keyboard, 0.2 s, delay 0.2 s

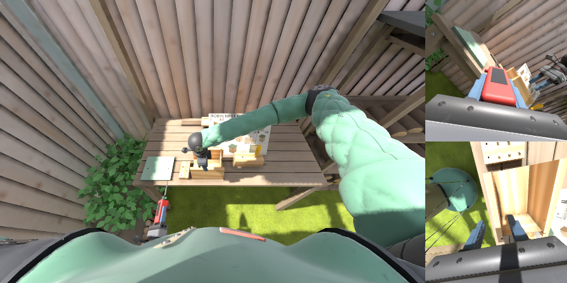R -38 702 381, 13 99 0, -6 1 100, 50. L -264 806 173, -1 -1 100, 71 -71 0, 42. Base. Head 0 52. Camera 1644, 0 79 61, 100 0 0

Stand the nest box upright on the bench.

R> f3 L> x10
